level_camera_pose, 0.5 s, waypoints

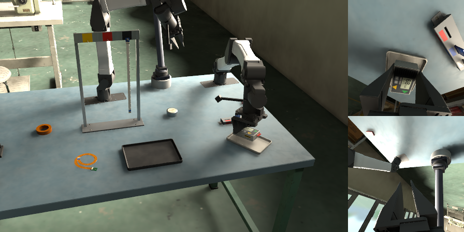R 46 549 1477, 41 77 48, -90 43 6, 23. L 286 775 1180, 7 99 -9, 63 2 78, 55. Camera 814, 2 52 85, 100 -4 0
R511637619541577548410543506023 L572694545507599491563502578055

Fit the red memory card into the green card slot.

R511637619541577548410544506023 L572697545506600492563502577045
